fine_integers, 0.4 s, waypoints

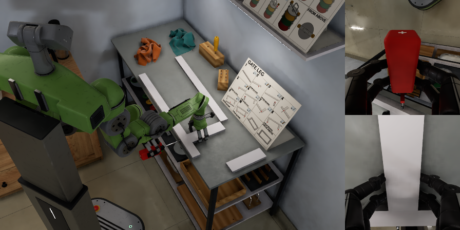R 554 -352 14, 1 -1 -100, -58 -81 0, 52, tips 20 -34 145, 18 35 145, -18 34 145, -18 -34 145. L 351 -194 15, -1 -41 -91, 53 77 -35, 34, tips 20 24 144, 18 -26 144, -18 -25 144, -18 25 145. Base. Camera -570 -810 1463, 60 33 -73, 47 -88 -1
55402,-35248,1368,29891,-9554,223,5219,2023,-3359,14489,1842,3460,14543,-1842,3448,14517,-1842,-3387,14501,35132,-19398,1529,8293,28526,-6106,3418,1990,2432,14434,1842,-2586,14418,-1842,-2490,14413,-1842,2537,14487,0,0,0

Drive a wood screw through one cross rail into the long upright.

54613,-34863,549,29950,-9436,-6,3732,1821,1329,11998,1842,-2827,10471,-1842,-2930,10221,-1842,2841,10415,36659,-20523,1822,8232,28322,-6111,1929,1894,-2114,11480,1842,3362,9815,-1842,3300,9817,-1842,-3374,9699,12,4,1
